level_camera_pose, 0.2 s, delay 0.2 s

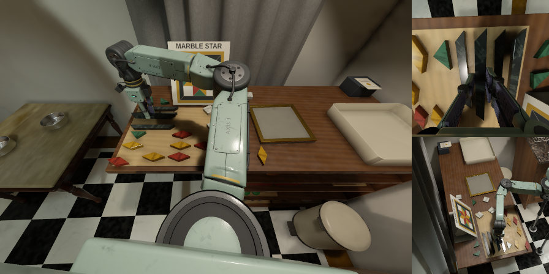R -266 433 478, 0 100 0, 4 0 100, 21. Base. Camera 1302, 0 79 61, 100 0 0
R433608369500600500504500600021 B500500500

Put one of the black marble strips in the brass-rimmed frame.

R453602367500600500542500591000
